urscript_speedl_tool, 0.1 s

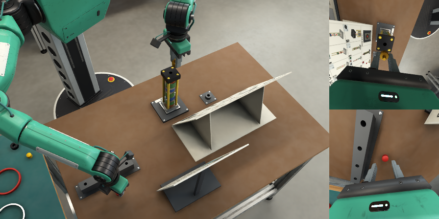R -175 1025 344, 0 100 0, 86 0 -51, 44. L 43 793 748, 0 100 0, -48 0 88, 24. Camera 1080, 0 83 56, 100 0 0

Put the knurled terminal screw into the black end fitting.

speedl(in_tool([0.000, 0.000, 0.000, 0.00, 0.00, 0.00]), a=5) # right
rq_move(152) # right
speedl(in_tool([0.006, 0.009, 0.024, 0.00, 0.00, 0.00]), a=5) # left
rq_move(237) # left
